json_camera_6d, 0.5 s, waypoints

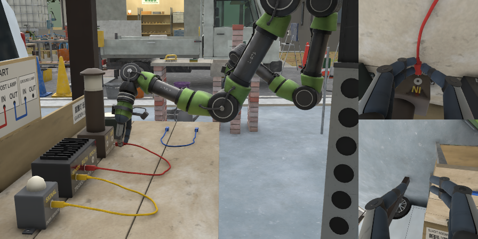R 214 -125 1955, -24 87 43, 1 44 -90, 46, tips 0 -32 146, 12 31 147, -12 31 147. L -205 78 1450, -13 91 40, -16 37 -91, 8, tips 0 13 144, 12 -12 146, -12 -12 146. Base. Camera 1290, -1 -97 -23
{"right": {"position": [0.214, -0.125, 1.955], "rotation": [0.970, 0.214, 0.113, 0.007, 0.443, -0.896], "gripper": 0.046, "thumb": [0.000, -0.032, 0.146], "index": [0.012, 0.031, 0.147], "middle": [-0.012, 0.031, 0.147]}, "left": {"position": [-0.205, 0.078, 1.450], "rotation": [0.978, 0.180, -0.103, -0.165, 0.374, -0.913], "gripper": 0.008, "thumb": [0.000, 0.013, 0.144], "index": [0.012, -0.012, 0.146], "middle": [-0.012, -0.012, 0.146]}, "base": [0.000, 0.000, 0.000]}

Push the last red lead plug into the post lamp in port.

{"right": {"position": [0.214, -0.125, 1.955], "rotation": [0.970, 0.214, 0.113, 0.007, 0.443, -0.896], "gripper": 0.047, "thumb": [0.000, -0.032, 0.146], "index": [0.012, 0.032, 0.147], "middle": [-0.012, 0.032, 0.147]}, "left": {"position": [-0.228, 0.077, 1.452], "rotation": [0.970, 0.181, -0.164, -0.222, 0.373, -0.901], "gripper": 0.000, "thumb": [0.000, -0.007, 0.135], "index": [0.012, 0.004, 0.139], "middle": [-0.012, 0.007, 0.138]}, "base": [0.000, 0.000, 0.000]}
